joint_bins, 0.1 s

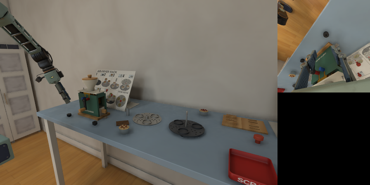R joints -34 15 -11 119 -25 41 82, 471 101 128, 27 -23 -94, 64 77 -1, 54. Torso joints 348. Base. Camera -81 -690 373, 86 45 -25, 46 -89 -2

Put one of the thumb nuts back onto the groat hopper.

132 138 132 125 135 122 122 86 128 128 128 128
